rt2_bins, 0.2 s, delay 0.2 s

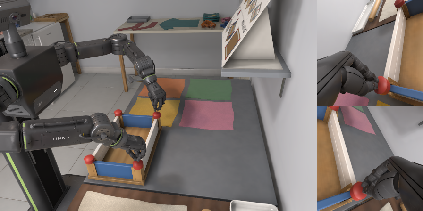R 578 -217 122, 0 1 -100, 76 65 0, 0, tips 13 36 104, 20 42 105, 5 42 105, -9 34 51, -18 34 46. L 575 96 122, 0 0 -100, -72 69 0, 0, tips 12 -34 104, 19 -40 105, 5 -41 105, -8 -35 52, -18 -33 47. Base. Camera 832 -811 713, -22 82 -52, 97 22 -7

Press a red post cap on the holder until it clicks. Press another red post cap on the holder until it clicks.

0 128 128 123 128 128 128 255 128 128 128 128 128 128 127 129 129 128 128 128 128 128 128 128 128 123 128 128 128 254 128 128 128 128 128 128 128 128 128 128 128 128 128 128 128 128 128 128
